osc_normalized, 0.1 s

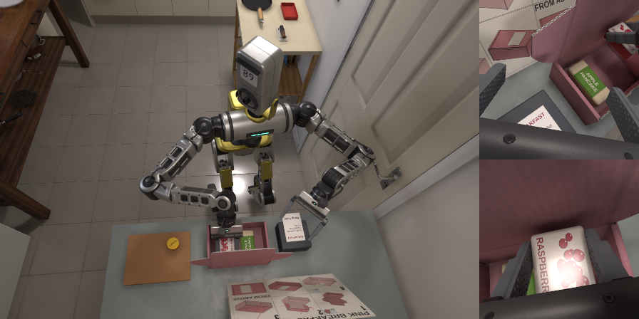R 524 -229 973, 70 -11 -71, -16 -99 0, 55. L 510 22 1071, 47 -64 -61, -81 -59 0, 110. Base. Camera 724 -302 2018, -47 18 -86, 24 97 6

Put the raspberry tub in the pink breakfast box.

[0.002, 0.001, -0.006, 0.000, 0.000, 0.000, 0.17, 0.000, 0.000, 0.000, 0.000, 0.000, 0.000, -1.00, 0.000, 0.000, 0.000]
